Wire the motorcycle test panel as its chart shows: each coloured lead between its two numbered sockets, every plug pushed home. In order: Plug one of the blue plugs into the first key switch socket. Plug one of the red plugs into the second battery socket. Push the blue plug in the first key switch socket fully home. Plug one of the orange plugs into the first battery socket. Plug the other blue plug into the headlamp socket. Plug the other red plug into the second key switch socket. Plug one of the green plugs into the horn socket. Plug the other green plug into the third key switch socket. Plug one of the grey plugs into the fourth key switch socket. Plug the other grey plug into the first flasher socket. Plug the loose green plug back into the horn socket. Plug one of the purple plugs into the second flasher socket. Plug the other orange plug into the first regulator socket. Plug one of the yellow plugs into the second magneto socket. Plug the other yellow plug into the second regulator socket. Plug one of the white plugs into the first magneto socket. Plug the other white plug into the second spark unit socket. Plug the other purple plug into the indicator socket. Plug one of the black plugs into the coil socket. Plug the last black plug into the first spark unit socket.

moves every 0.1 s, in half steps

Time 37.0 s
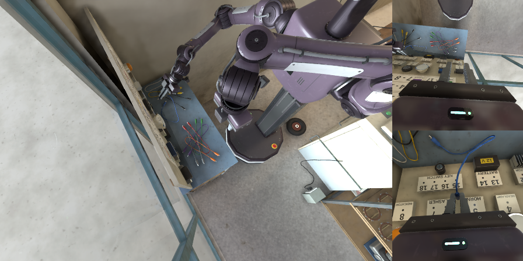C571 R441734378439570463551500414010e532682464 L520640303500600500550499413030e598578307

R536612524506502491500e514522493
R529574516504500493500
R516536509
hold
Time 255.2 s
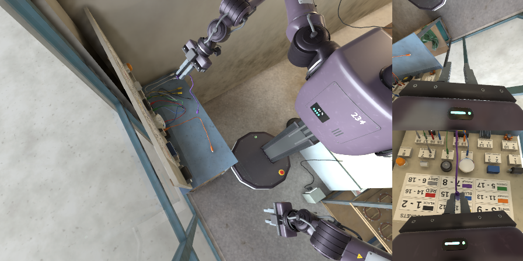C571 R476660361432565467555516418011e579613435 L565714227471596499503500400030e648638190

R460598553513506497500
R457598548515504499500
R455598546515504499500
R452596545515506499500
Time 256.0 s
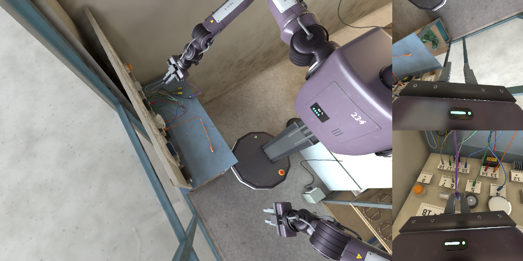C571 R452703385432572485550530419011e557618430 L565714227471596499503500400030e648638190

R428574540510504500500
R429564528508504502500
R439554518506502501500
R448546513506502501500
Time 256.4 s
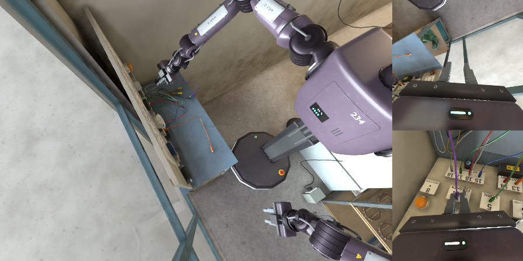C571 R437719393432573491548535420011e543626423 L565714227471596499503500400030e649638190

R456544513506504501500
R465542513
R468534507504502501500
R467524499
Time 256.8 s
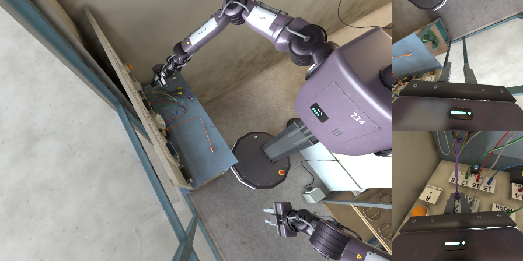C571 R429728396432573495547538420011e535633416 L565714227471596499503500400030e649638190

R475512491
R486502489
R495498493
hold
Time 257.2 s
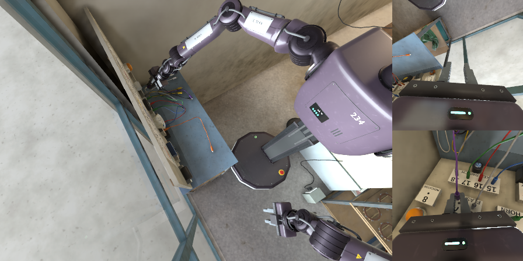C571 R423731395432573496546539420011e532636412 L565714227471596499503500400030e649638190

hold
hold
hold
hold
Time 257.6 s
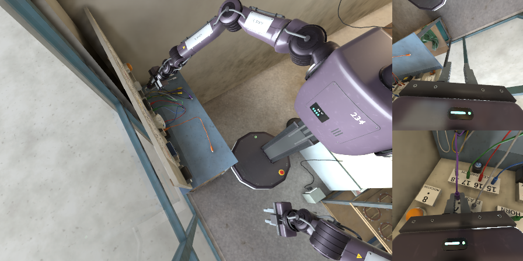C571 R423731395432573496546539420011e532636412 L565714227471596499503500400030e649638190

hold
R505496497
hold
hold
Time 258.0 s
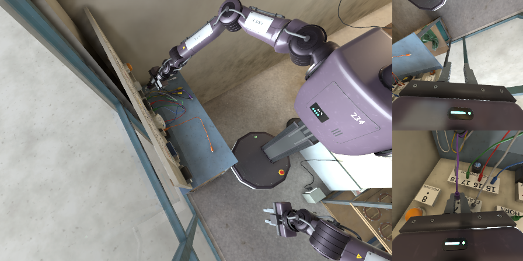C571 R423731394432573496546539420011e532636412 L565714227471596499503500400030e649638190

hold
hold
hold
hold
hold
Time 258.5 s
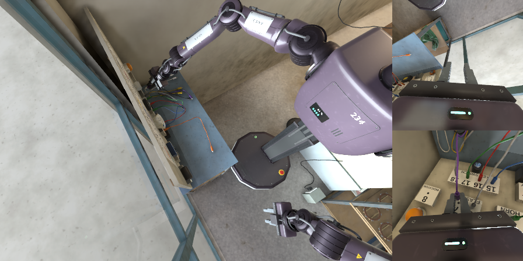C571 R423731394432573496546539420011e532636412 L565714227471596499503500400030e649638190

R495496495503502497500
R488492491506504493500
R484492486
R483496486
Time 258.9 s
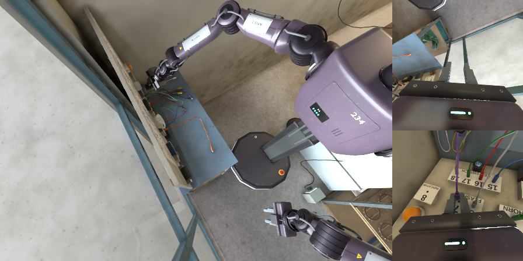C571 R421730393434575499546539420011e529637409 L565714227471596499503500400030e649638190

R486496489e482504478
R488496489
R490496492
R493498492
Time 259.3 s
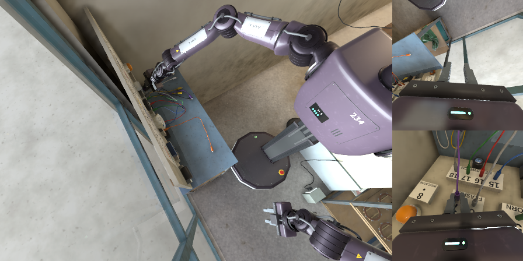C571 R417731391435576499547539420011e526638405 L565714227471596499503500400030e649638190

R490494492
R486494491
R484494488
R484494488
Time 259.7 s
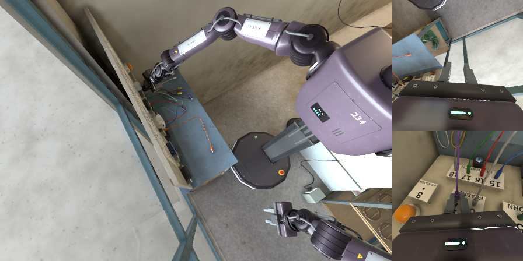C571 R417731390435576499547539421011e525638403 L565713227471596499503500400030e648638190

hold
hold
R486494491503500497500
R486492491506500491500
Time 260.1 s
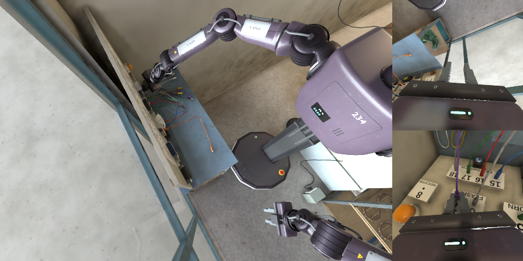C571 R416730390437578501548539421011e524639401 L565713227471596499503500400030e648638190

R487494493502494498500
R491494494496486509500
R491496494490488516500
R491496494488496518500
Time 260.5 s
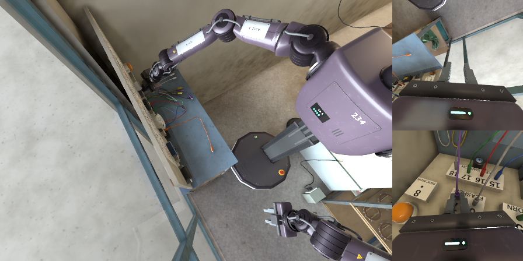C571 R415731390437578497552539424011e525639402 L565714227471596499503500400030e648638190

R491496492490506516500
R492496490493514513500
R492494490497516505500
R492494490500514498500
